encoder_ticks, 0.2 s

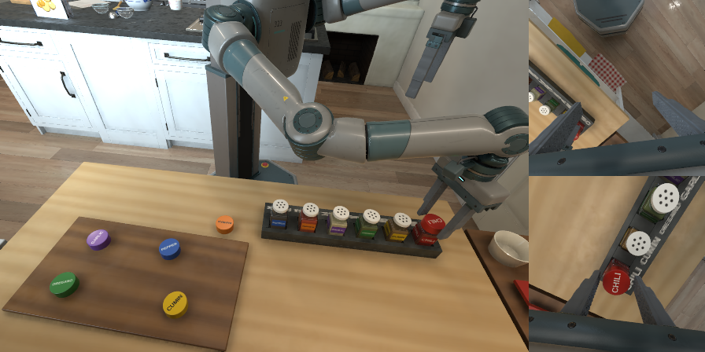R joints 75 20 -54 58 -119 106 154, 776 -222 100, 0 1 -100, -82 57 1, 60. L joints 112 12 -89 86 -69 97 -105, 586 -16 318, 0 0 -100, 0 100 0, 128. Torso joints 618. Base. Camera 704 -799 593, -45 58 -68, 75 65 5
2897,2274,1429,2712,694,3256,3803,60,3317,2187,1033,3028,1258,3147,856,128,618,0,0,2048

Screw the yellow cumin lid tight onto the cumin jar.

2912,2281,1426,2726,704,3272,3760,60,3317,2187,1033,3029,1258,3147,857,128,618,0,0,2048
